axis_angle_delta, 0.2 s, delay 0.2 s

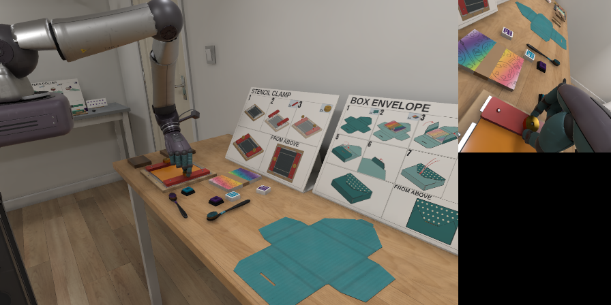R 460 36 38, 0 -1 -100, -11 -99 1, 11, tips 16 29 124, 15 64 125, 7 45 63, -10 43 56, -22 42 51. Base. Camera 68 -863 419, 50 80 -32, 83 -55 -8

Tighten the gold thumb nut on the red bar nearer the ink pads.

position: 0.2 -0.1 0.1; rotation: 0.11 -0.04 -0.99 3.3; gripper: 0.0; thumb: 0.8 4.0 -2.0; index: 0.8 -3.7 -2.0; middle: 0.0 0.0 0.0; ring: 0.0 -0.1 0.0; little: 0.0 0.0 0.0
base: 0.0 0.0 0.0
